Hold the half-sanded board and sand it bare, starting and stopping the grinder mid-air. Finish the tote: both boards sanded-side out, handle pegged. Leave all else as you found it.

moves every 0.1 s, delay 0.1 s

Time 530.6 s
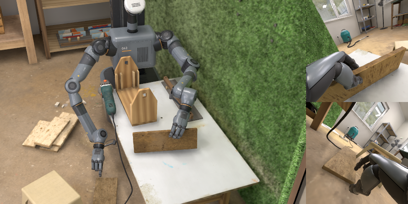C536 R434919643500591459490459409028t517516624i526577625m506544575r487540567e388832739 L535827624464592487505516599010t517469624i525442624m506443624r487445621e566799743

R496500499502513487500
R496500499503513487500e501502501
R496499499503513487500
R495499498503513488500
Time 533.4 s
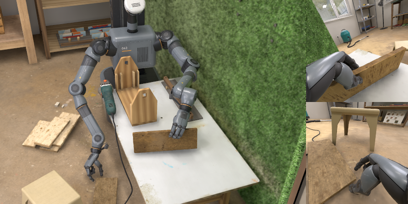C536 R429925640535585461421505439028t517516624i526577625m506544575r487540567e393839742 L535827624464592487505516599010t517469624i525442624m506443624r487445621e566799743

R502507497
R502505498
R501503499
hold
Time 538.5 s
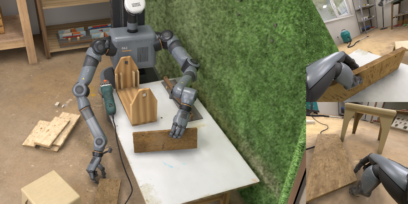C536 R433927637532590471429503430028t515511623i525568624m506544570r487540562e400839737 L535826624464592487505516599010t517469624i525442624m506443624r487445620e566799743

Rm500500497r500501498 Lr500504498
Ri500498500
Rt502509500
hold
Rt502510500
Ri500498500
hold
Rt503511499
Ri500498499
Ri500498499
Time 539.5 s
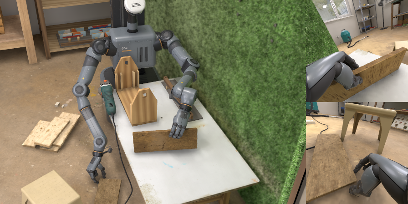C536 R433927637532590471429503430026t515512623i525566625m506544567r487541560e400839737 L535826624464592487505516599010t517468624i525442624m506443624r487444620e566799743

hold
Ri500498500
hold
Ri500499500
Rt502509500i500499500
hold
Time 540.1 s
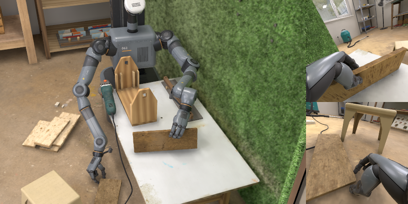C536 R434927637532590471429503430023t516514623i525564624m506544567r487541560e400839737 L535826624464592487505516599010t517469624i525442624m506443624r487444620e566799743

Li499518492m500512494r499504498
Rt502510500i500499500
hold
Ri500498499 Lr499503499
hold
Ri500498500
Ri500499500
hold
Rt502511499i500499500
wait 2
R499502500t501507500i501509501m500500506r500499505
R500501500t501502500i501516501r500499506
R501500500500501500500t500497500i502520500m500500506r500500506
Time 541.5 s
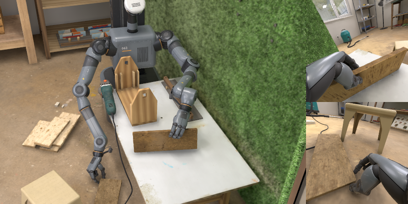C536 R434927637532590471428503430021t517518624i525567625m506543570r487541562e400839737 L535827624464592487505516599010t516468624i525442624m506443624r487444620e566799743

R503500500500502500500i501511500m500500504r500500503
R504500500500503499500t500495500i500503500
R505500501501503499500i500498500
R504500501501503499500
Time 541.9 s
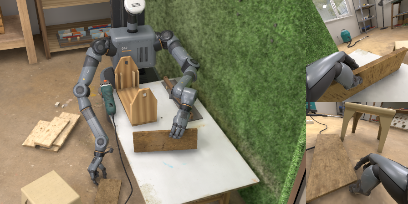C536 R435927637532590470426504432031t517514624i527580625m506543575r487540566e401839737 L535827624464592487505516599010t516468624i525442624m506443624r487444620e566799743

R504500501501502500500t500499500
Rt500501500i500499500 L499499500
R500500500500501500500
R501500499 L500499500
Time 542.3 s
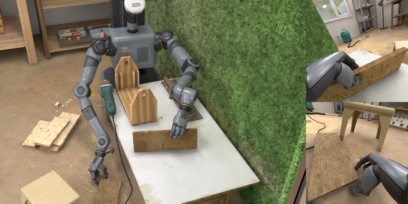C536 R436928637531590471425505434031t517513624i526579625m506543575r487540566e402840737 L535827624464592487505516599010t516468624i525442624m506443624r487444620e566799743

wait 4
R499500500
hold
hold
hold
Rt500506500i499495500 Lt505464484m500513493r499503499
Rt500510500
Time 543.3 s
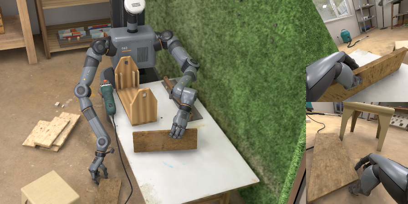C536 R436928637532590471424505435031t517514624i526578625m506543575r487540566e402840737 L535827624464592487505516599010t516468624i525442624m506443624r487444620e566799743

Rt500505500
Rt500504500i500502500
Rt500504500i500502500
hold
Rt500502499i500497500
Rt500505499i500494500m500500498r500500498
Ri500494499m500500497r500500497
Rt500505499i500494499
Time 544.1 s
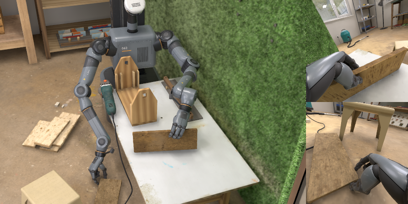C536 R436928637532590471424505435023t517520624i526575625m506543575r487540566e402840737 L535827624464592487505516599010t517468624i525442624m506443624r487444620e566799743

Rt500505499m500500497r500500497
Rt500505499m500500497r500500497
R500500500m500500497 Lr499502499
Rt500503500i500499500r500501498
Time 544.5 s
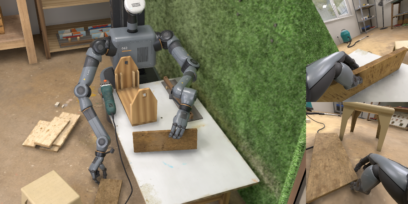C536 R436928637532590471424505435018t517523623i526571624m506543571r487541562e402840737 L535827624464592487505516599010t517468624i525442624m506443624r487444620e566799743

Rr500501500
Rt500503500i500499500
Ri500498500
R500499500500500499500
R500496499500500497500t500504499i500498500
